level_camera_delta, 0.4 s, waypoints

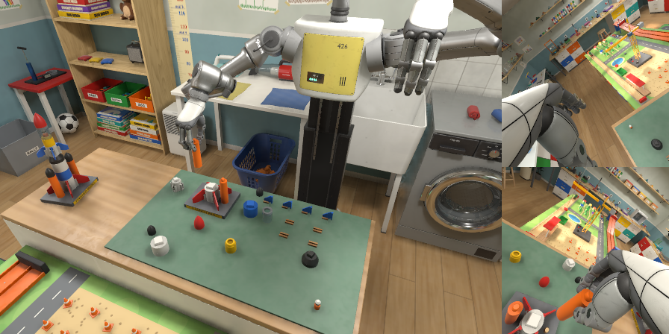R -198 568 903, 0 100 -1, -54 -1 -84, 21, tips 15 30 134, 26 67 135, 6 67 135, -11 46 60. L 310 235 626, 0 100 0, 39 0 92, 104, tips 9 10 133, 25 -112 135, 7 -113 135, -11 -113 131. Base. Camera 830, -1 59 81, 100 1 0

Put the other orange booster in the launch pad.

R491593519501510500485t499511497i499493498m500496498r500500500 L500500499500500500500 B500500500
